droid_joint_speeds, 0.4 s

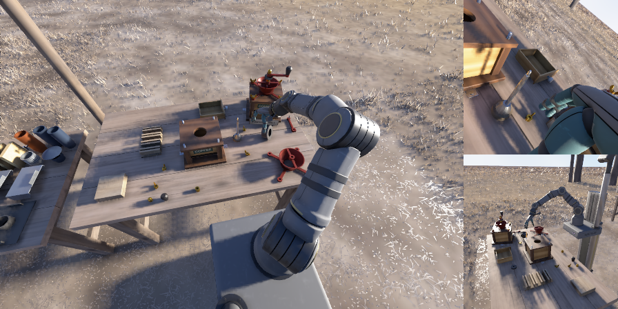R joints 49 43 36 88 13 34 -51, 569 -98 937, -6 16 -99, 94 33 0, 78, tips 13 -6 105, 18 85 106, 3 84 105. Torso joints 564. Base. Head -11 54. Camera 11 144 1526, 57 -12 -81, -20 -98 0

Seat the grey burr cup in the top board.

[-0.35, 0.01, -0.47, -0.20, -0.04, -0.12, 0.75, 0.03, 0.000, 0.000, 0.000, 0.000, 0.000, 0.000, 0.000, 0.000, 0.000, 0.000, 0.000, 0.000, 0.000, 0.00, 0.00]
